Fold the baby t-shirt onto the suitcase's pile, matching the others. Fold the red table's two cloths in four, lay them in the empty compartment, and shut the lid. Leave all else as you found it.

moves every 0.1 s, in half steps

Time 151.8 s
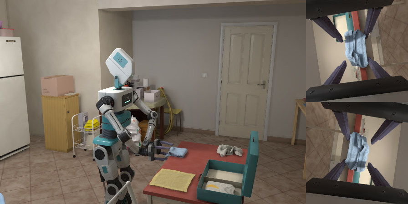C512 R536722779598500481500400500086e446670742 L544722801586500448500600500085e501669888

hold
R498500501500500500485 L498500501500500500485
hold
R494500501500500500486 L495502503500500500487
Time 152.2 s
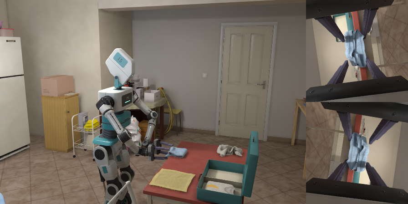C512 R535722779598500481500400500061e446671742 L544722801586500448500600500060e501669888

R490500503 L490502503
R487500506500500500487 L487500506500500500487
R487500506 L487498506e503498501
R489502505500500500491 L489500505500500500491
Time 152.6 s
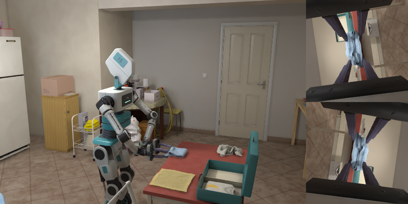C512 R533722780598500481500400500035e445671742 L541722802586500448500600500035e501670889

R494502501 L494500501
R497500499
R502498499e507496500 L502500499
hold
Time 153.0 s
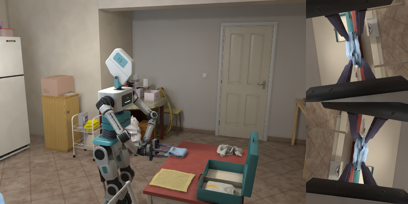C512 R532722780598500481500400500034e445671742 L541722802586500448500600500034e501670889

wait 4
L502500499
hold
hold
hold
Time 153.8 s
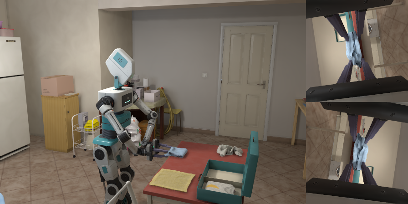C512 R532722780598500481500400500034e445671742 L541722802586500448500600500034e501670888

R502500499500500500484 L500498500500498500484
R503500501500500500466 L500498500500498500466
R503498501 L497498499
hold
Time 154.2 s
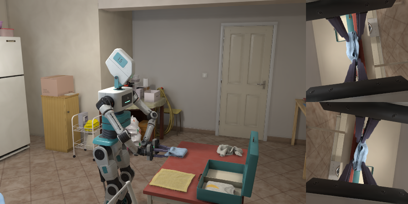C512 R533722780598500481500400500027e445671742 L541722802586500449500600500006e501670888

L500498500
hold
hold
R499498498
R492498502 L493500504
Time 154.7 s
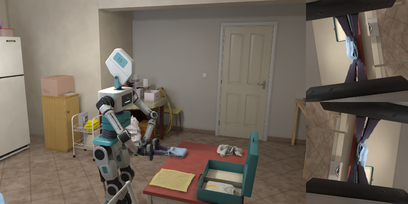C512 R533721780598500481500400500004e445671742 L541721802586500449500600500006e501670888

R485500507 L485500507
R481502507 L481500507
R483500506 L483500506
R483500506 L483500506
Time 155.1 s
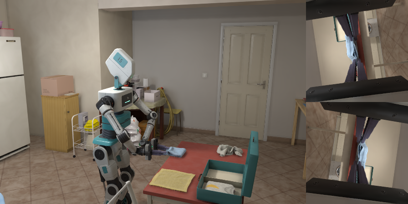C512 R529721782598500481500400500004e444671741 L537721803586500449500600500006e500670890

R483500506 L483500506
R483500506 L483500506
R485500507 L484500508
R490500503 L490500503
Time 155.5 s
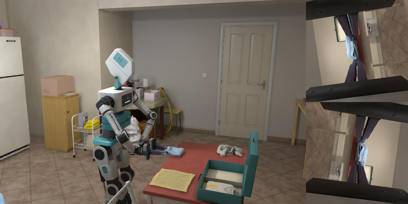C512 R525721783598500481500400500004e443672741 L534721805586501449499600500006e499671891

hold
L500500500
hold
R500500500500500500536
R498498501
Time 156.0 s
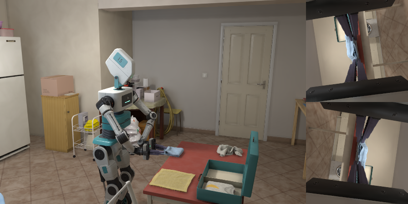C512 R525721783598500481500400500004e442673741 L533721805586500449500600500006e499671891

R497494499500500500540
R499492498500500500540
R501494497500500500540
R500494496500500500539
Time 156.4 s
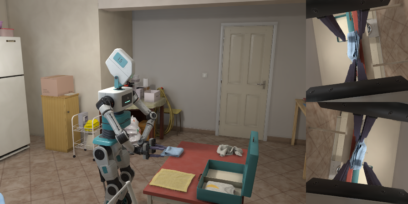C512 R525720783598500481500400500062e442672740 L533721805586500449500600500006e499671891

R500494496
R506494494
R517498490e511490498
R523500488
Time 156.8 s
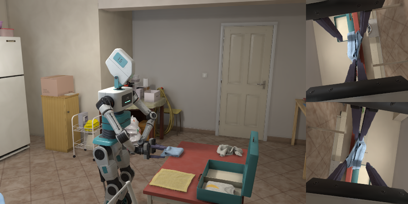C512 R527719781598500481500400500072e443671739 L533721805586500449500600500006e499671891

R524500490
R522500489
R522500489
R522500489
